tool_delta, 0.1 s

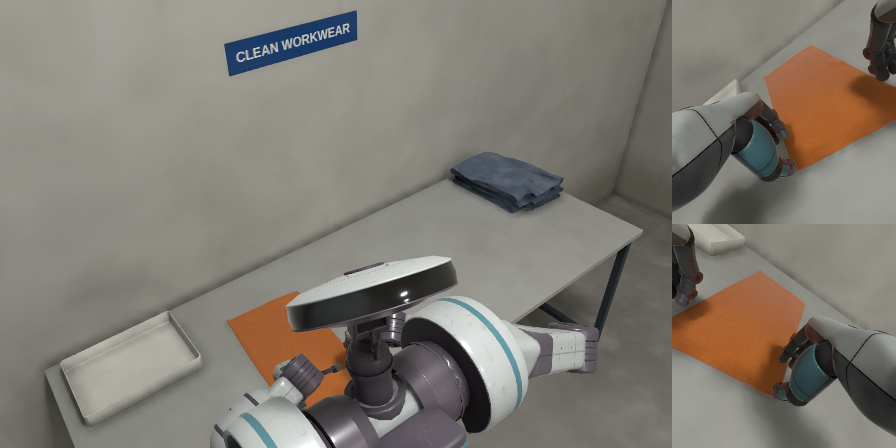R 16 1299 1109, -1 100 0, -54 0 84, 39, tips 22 29 153, 30 88 155, 6 88 155. L -172 1297 986, 1 100 0, 54 0 -84, 39, tips 21 -28 154, 30 -87 154, 6 -88 155. Base. Camera 2176, -3 58 81, 100 4 0

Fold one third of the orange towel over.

R500500510500500500499t500500500i500500500m500500500 L501499510500500500501t500500500i500499500 B500500500
